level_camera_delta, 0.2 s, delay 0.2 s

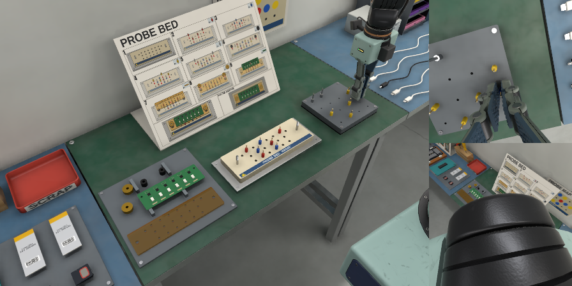R 378 643 792, 0 100 0, 83 0 56, 6. Base. Camera 690, -4 72 69, 100 5 0

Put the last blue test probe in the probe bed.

R489447493500500500494 B500500500
